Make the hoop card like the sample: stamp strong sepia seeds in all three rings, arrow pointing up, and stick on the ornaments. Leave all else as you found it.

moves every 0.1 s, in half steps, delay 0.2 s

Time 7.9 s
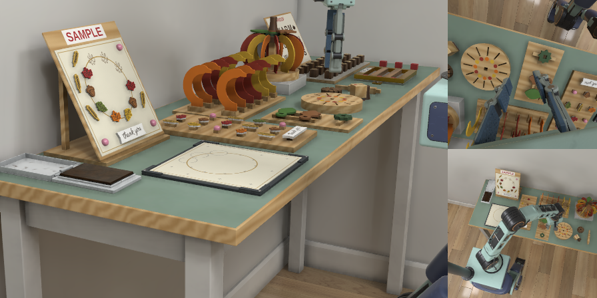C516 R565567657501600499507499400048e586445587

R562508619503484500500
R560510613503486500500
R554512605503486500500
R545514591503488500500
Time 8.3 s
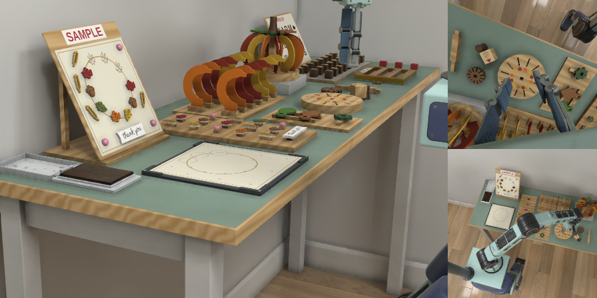C516 R578569683500600499519499402048e592458603

R535516569504492499500
R520514542503496500500
R507506519502498499500
hold
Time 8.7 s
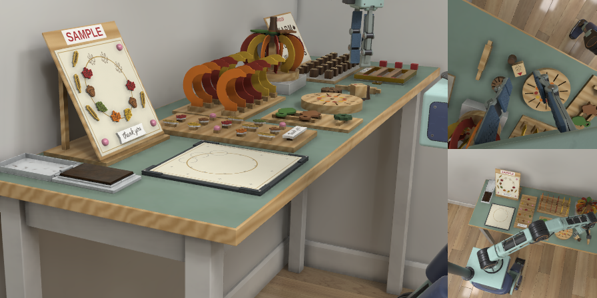C516 R587573700500600500526500404048e597475616

hold
hold
R500520500
R499542498
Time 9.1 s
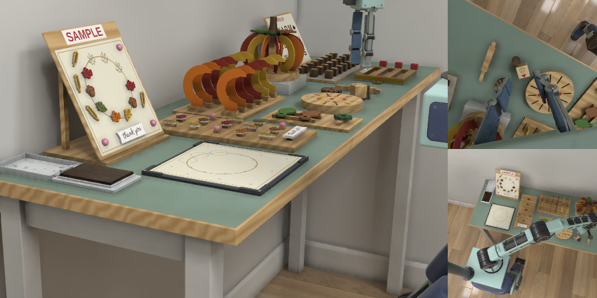C516 R587573701501600500527500404048e597478618

R499560498
R497562500
R500552500
R500534500
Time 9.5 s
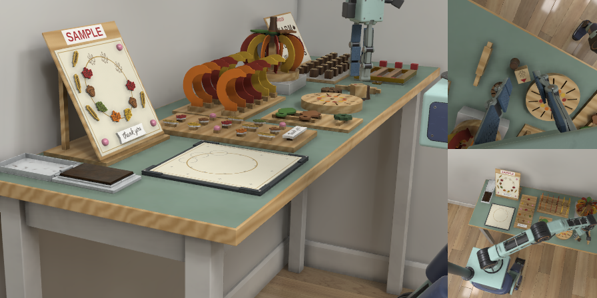C516 R587583701501600500527500404048e597481619

R500518500
hold
hold
hold
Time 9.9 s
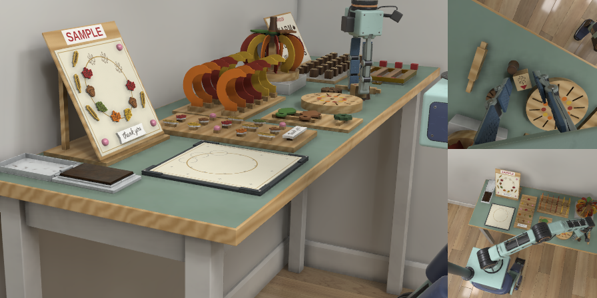C516 R587589701501600500527500404048e597485621

R500500500500500500464
hold
hold
hold
hold
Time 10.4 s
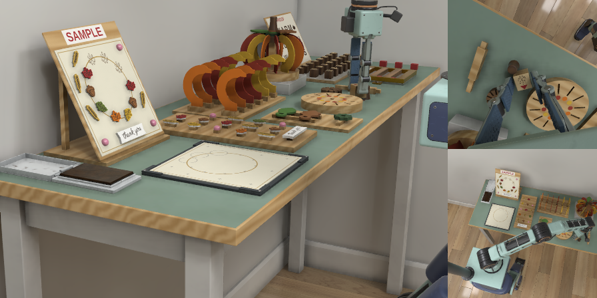C516 R587589701501600500527500404033e597485621

hold
R502498499
R502488499
R500476500
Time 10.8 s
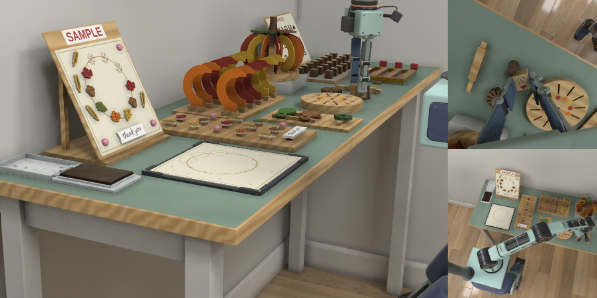C516 R587589701501600500527500404029e597485621

R496460501
R492448499
R495438496
R494434492
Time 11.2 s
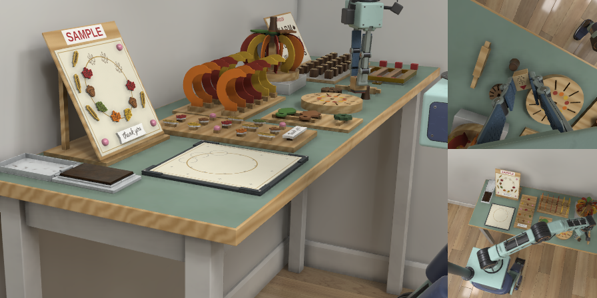C516 R586583701501600500527500404029e597482620

R470446465500504500500
R440464433500508500500
R422480409499512498500
R416490401497512500500
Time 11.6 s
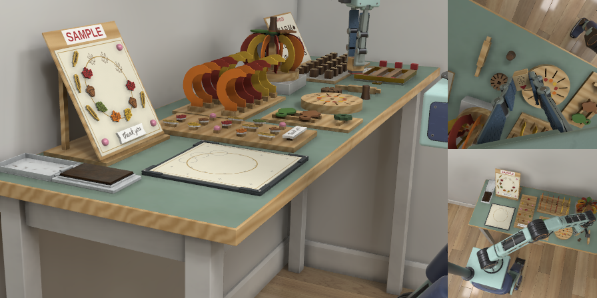C516 R582571696500600501525501403029e596473615

R414496399497512500500
R416498401498514501500
R416498401498514501500
R416500401498514501500
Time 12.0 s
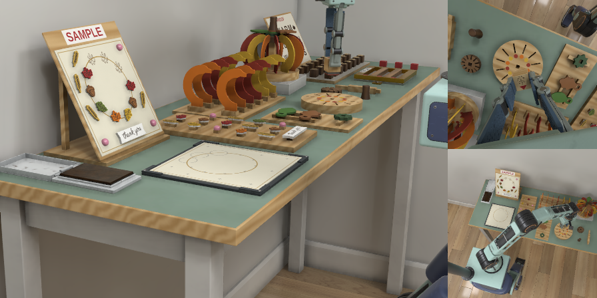C516 R564569675501600501516501401029e587457602

R414500402497512500500
R414502402497512500500e458476446
R414502399498514501500
R417502402498514501500
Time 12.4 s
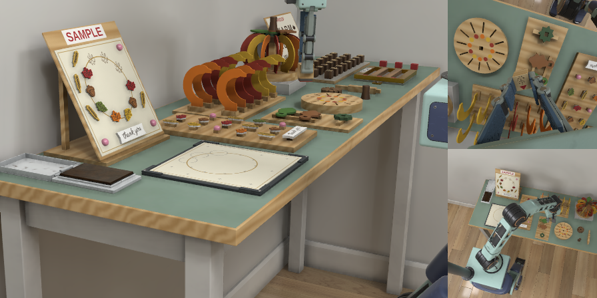C516 R546569653501600501506501400029e580449589

R417502402498512501500
R414504402498512501500
R413504398500514500500
R414504399500514500500
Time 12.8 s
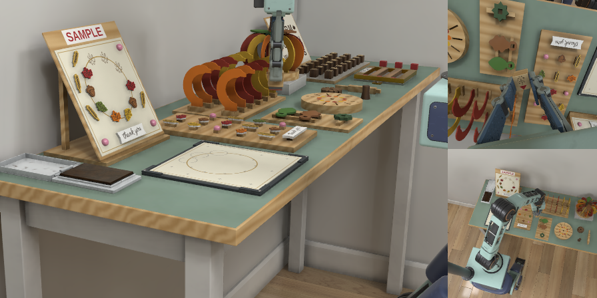C516 R528569631500600501496501400029e572445578

R417504402498512501500
R417504402497512500500
R414506402497514500500
R413506401498514501500
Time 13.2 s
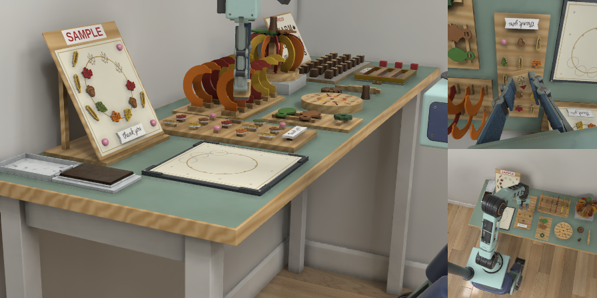C516 R510570609501600501486501401029e564444567

R417508402500512503500
R416508401501512502500
R414510399500514500500
R414510399498514501500
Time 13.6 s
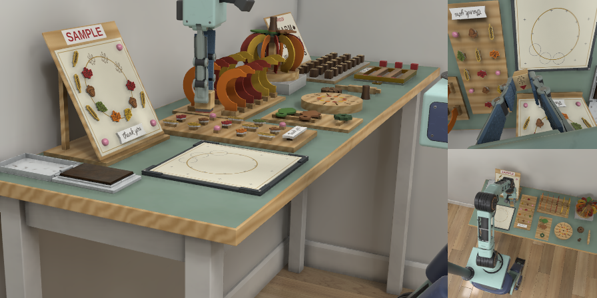C516 R492572588501600501476501403029e556446558

R417510402498512501500
R417512402498512501500
R416516401498512501500
R418518404498512501500
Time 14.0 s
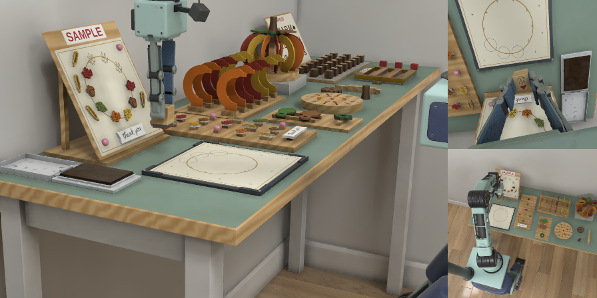C516 R474574566501600501467501406029e545453549

R425520414501510502500
R433522423500510503500
R452524444
R470520468498504501500
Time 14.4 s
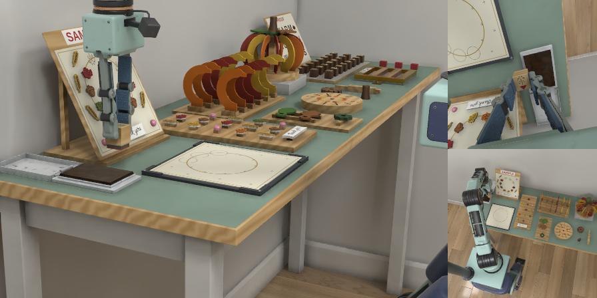C516 R458578545502600501459502409029e535464539

R487512487
hold
hold
hold
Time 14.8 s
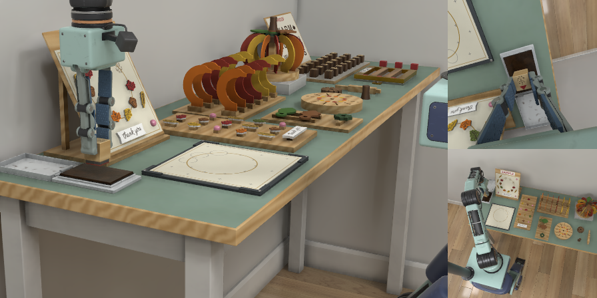C516 R452582539501600501456501410029e530471535

R500510500
R499522498
R499526498
R500520500
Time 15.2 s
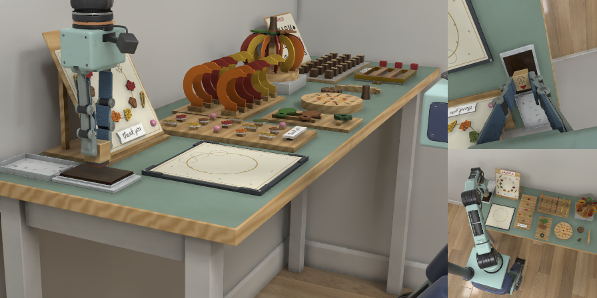C516 R452583539501600501456501410029e530472535

R500510500
hold
hold
R500498503
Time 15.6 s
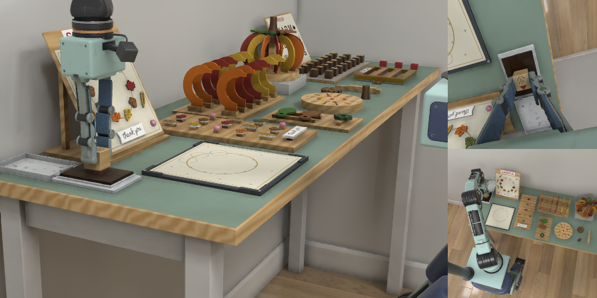C516 R452586539501600501456501410029e529473535

R502488503
R517476512
R534470524
R555476541e535446509
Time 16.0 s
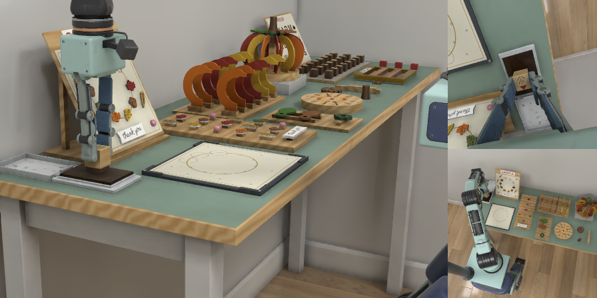C516 R452584539501600500456501410029e529473535

R573484555e542442515
R582492560
R583496562
R583500562
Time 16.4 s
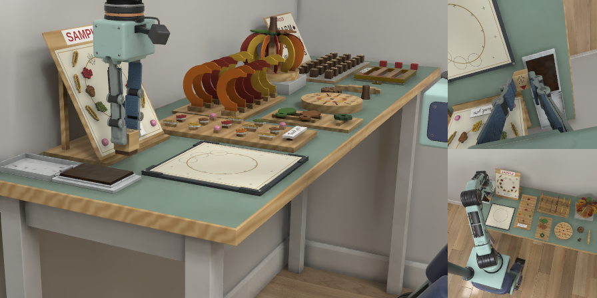C516 R465580549500600500456500410029e536462538

R583502562
R582504560502500499500
R582506560
R577510557
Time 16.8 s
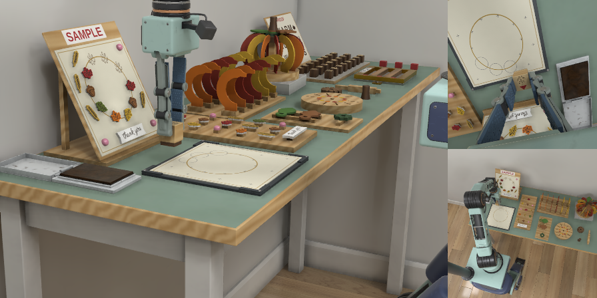C516 R483580563500600500456500410029e546452544

R569516553
R549520538
R533520523
R515512509
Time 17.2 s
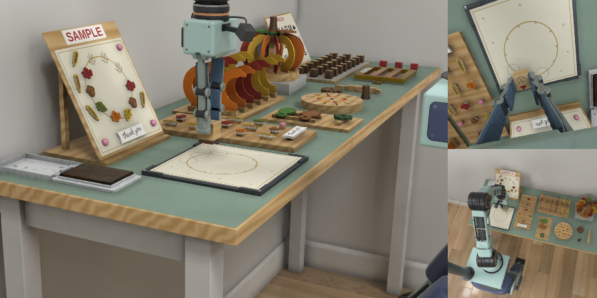C516 R499582575500600500456500410029e553447550

hold
hold
hold
R500508500
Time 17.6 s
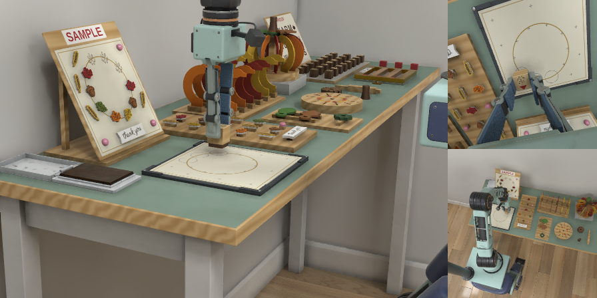C516 R501584577501600501456501410029e553447552

R501518502
R501520502
R500518500
hold
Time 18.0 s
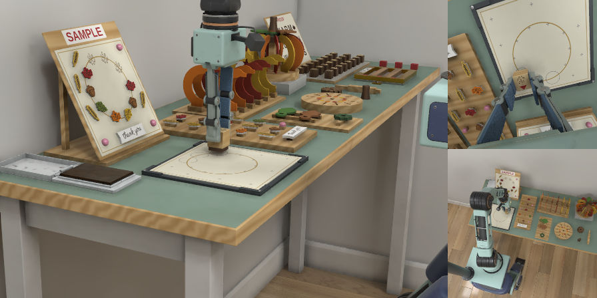C516 R502587577501600501456501410029e552448553

hold
hold
R500498500
R498486497
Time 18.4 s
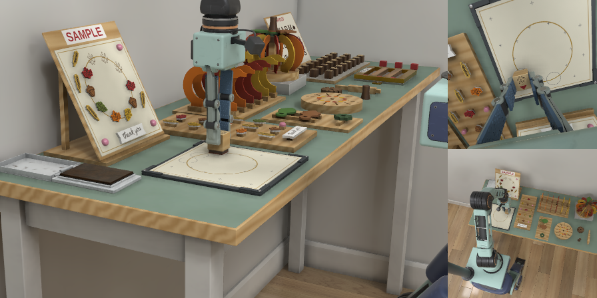C516 R502588577501600501456501410029e551449553

R485472487
R466466473
R441472457
R424480445
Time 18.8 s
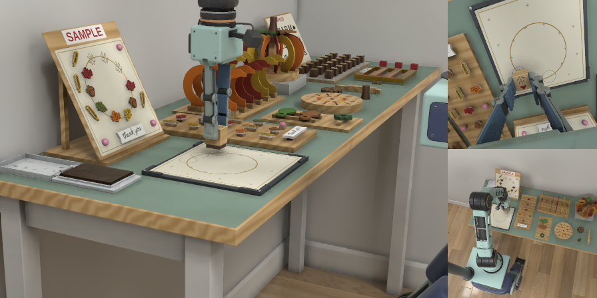C516 R499584575501600501456501410029e552447552

R417488438
R415492439
R414496438
R415500436
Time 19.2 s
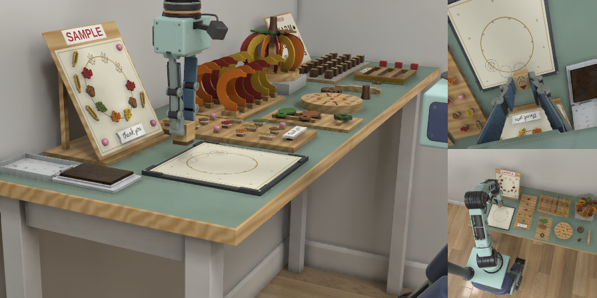C516 R483580563501600501456501410029e547450545

R417502438
R418504440
R420508443
R430514448
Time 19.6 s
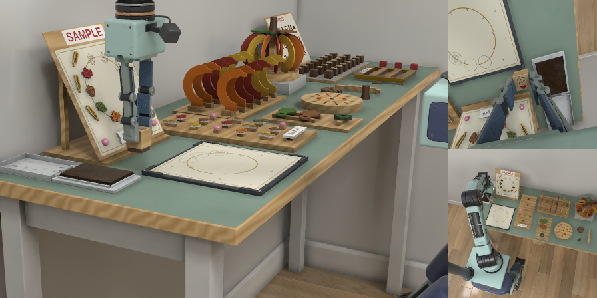C516 R465580549501600501456502410029e538459539

R452520464
R475524481
R491524495
R497520500
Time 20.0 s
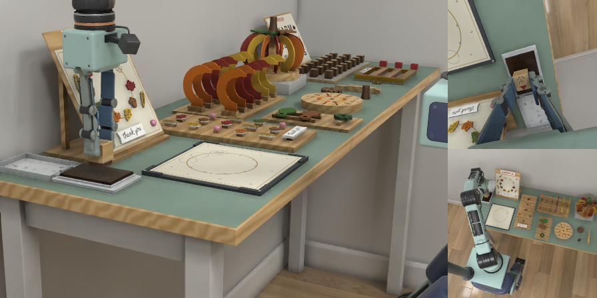C516 R453583539501600501456502410029e530471534

R498512501
hold
hold
R501498502
R502488503
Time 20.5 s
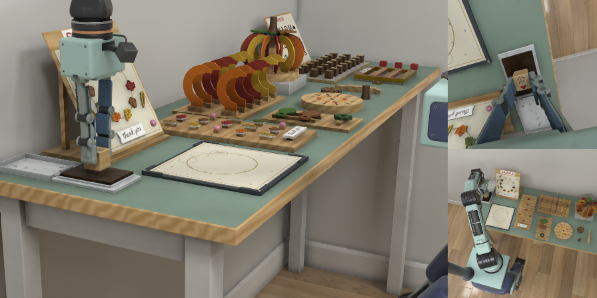C516 R452586539501600501456502410029e529474534

R517474515
R536466530
R560474547
R577486560
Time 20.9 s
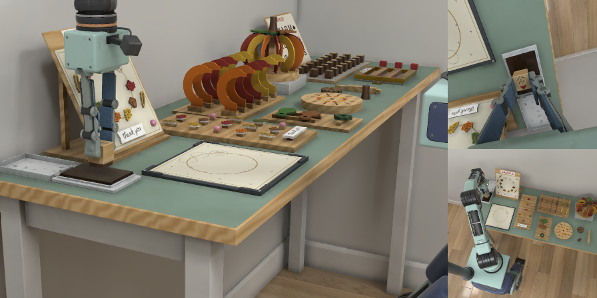C516 R454582541500600501456501410029e530471535

R583494568
R587498569
R585504568
R585508568
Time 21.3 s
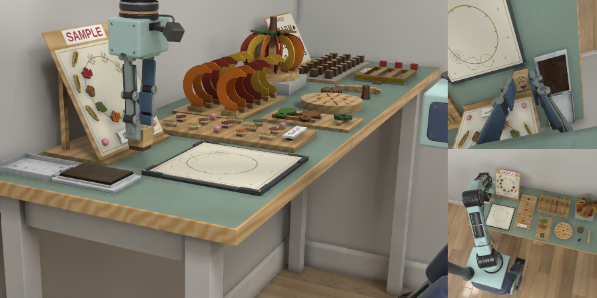C516 R470579554500600501456500410029e539458540

R577516564
R570522557
R548530539
R525532519
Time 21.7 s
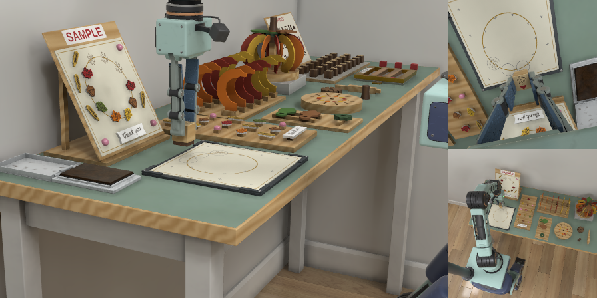C516 R488582569500600500456500410029e547451548

R509530505
R501520502
R498508501
R498508501
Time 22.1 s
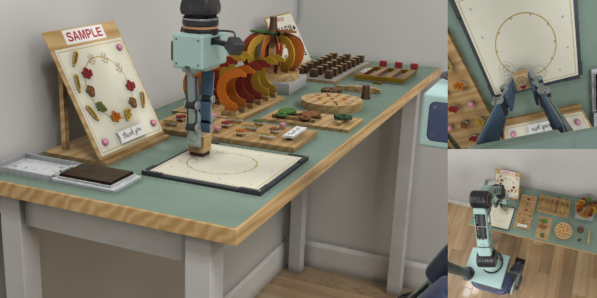C516 R493588573501600501456501410029e547451551

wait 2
R498498501
R497486500
R483470488
R464462470
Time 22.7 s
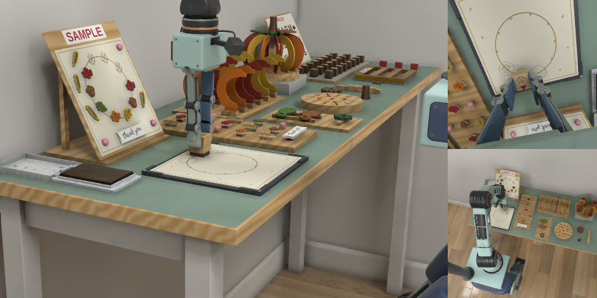C516 R493588573501600501456501410029e547452551

R442470451
R425480439
R419490434
R416494434
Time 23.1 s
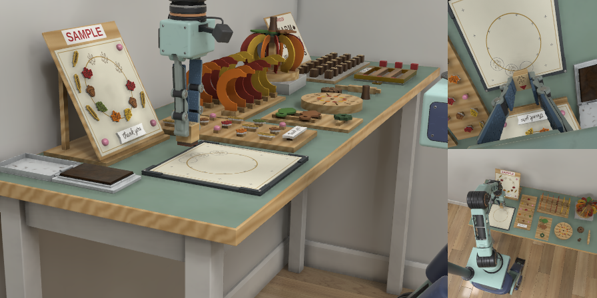C516 R486581567501600501456501410029e547451547

R413498431
R415502432
R421508437
R429514444
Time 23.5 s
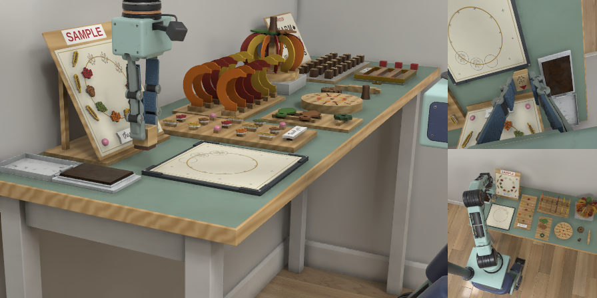C516 R468579552501600501456502410029e539459540

R451522460
R473526478
R489524493
R497522500
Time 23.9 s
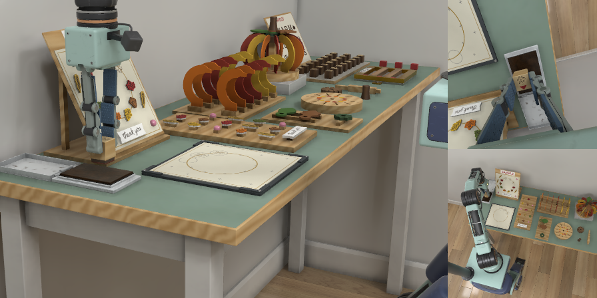C516 R453583540501600501456502410029e530471535

hold
hold
hold
R501498502
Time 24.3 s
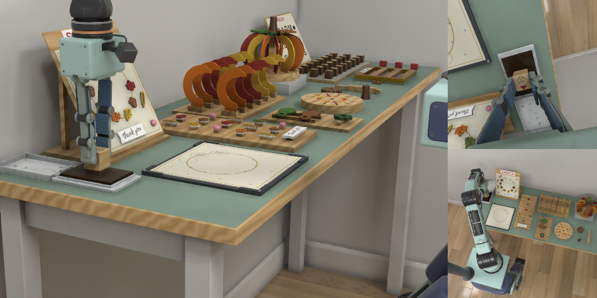C516 R452586539501600501456501410029e529474534

R502488503
R513474510
R530466520e523462500
R553474535
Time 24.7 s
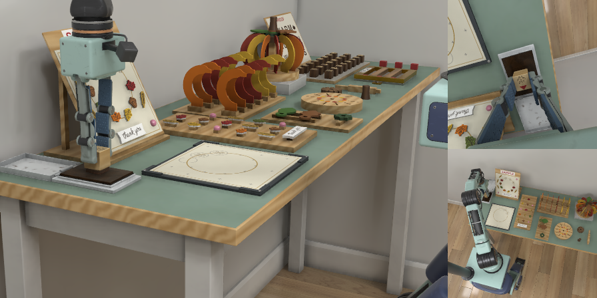C516 R452585539501600501456501410029e529473535

R568486546
R578494556
R581498556
R580504554
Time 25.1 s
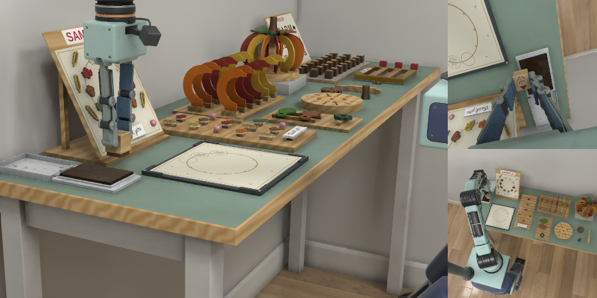C516 R462580546500600501456501410029e536462537

R577510554500500497500
R572518551
R560524542
R538528526
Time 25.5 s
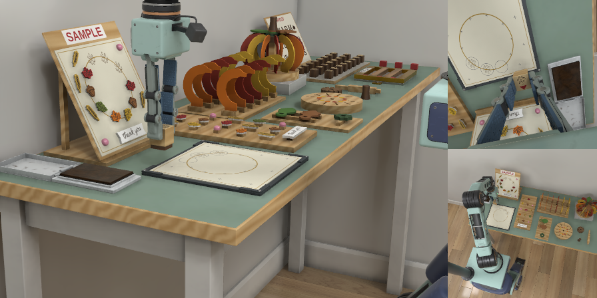C516 R479580558500600501456501410029e544453543

R517530512
R504526502
R502520499
R500510500
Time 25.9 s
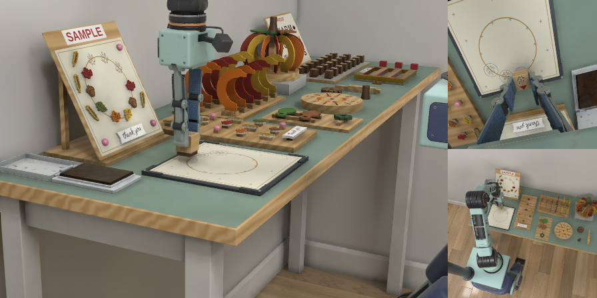C516 R488586565501600500456501410029e546452546

hold
hold
R500498500
R501486502
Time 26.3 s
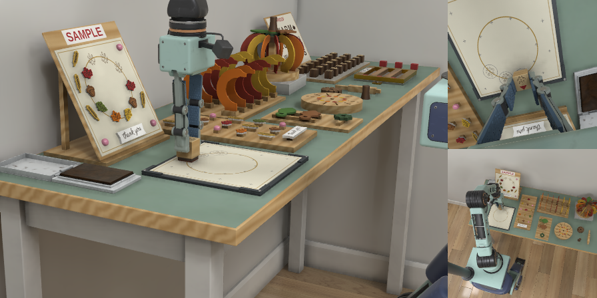C516 R488588565501600501456501410029e545453546

R510466513500498500500
R523452530500494500500
R544452560500490500500
R562458583500488500500
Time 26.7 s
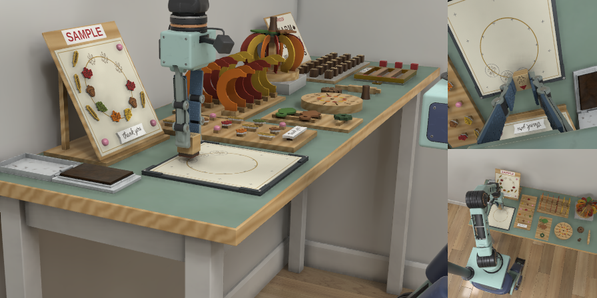C516 R489584566501600501457501410029e547451547

R570466597500486500500
R573474600499484498500
R576480601500484497500
R578482604502484499500
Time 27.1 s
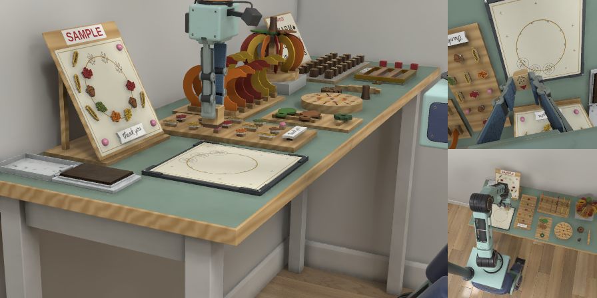C516 R501575582500600501465501406029e558444554

R577486602502484499500
R574488602502484499500
R575490604502484499500
R578490604500484500500
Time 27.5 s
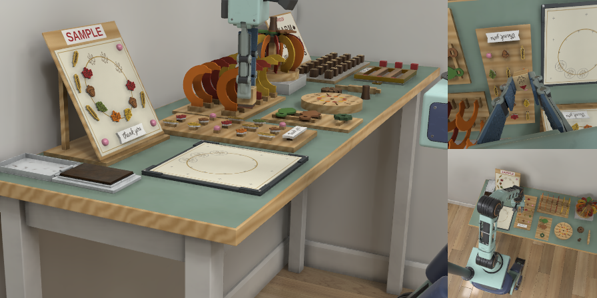C516 R517571604501600500477500403029e567441564

R578492604500484500500
R574494602502484499500
R574496602502484499500
R576496605502484499500
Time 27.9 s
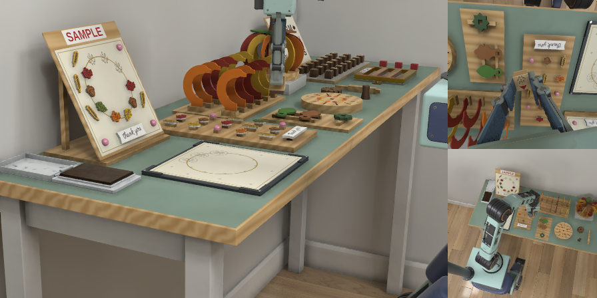C516 R533569627500600499489500401029e574442574

R577496602502484499500
R577496602503484500500
R576498605503484500500
R577500602502486499500
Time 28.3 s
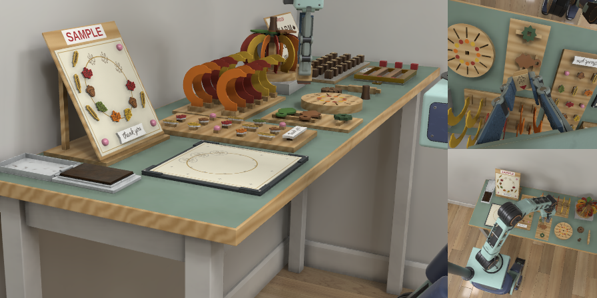C516 R549568650501600499501499400029e579446586

R576502601502486499500
R577502602503484500500
R578504607501484502500
R575508604500484500500
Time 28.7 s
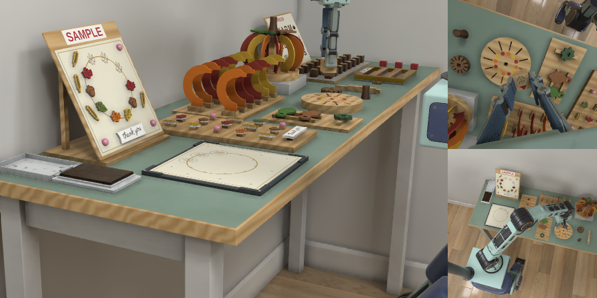C516 R565568672501600500512499401029e586455599

R571520595502484499500
R562536583504488499500
R535564551503494500500
R509586518
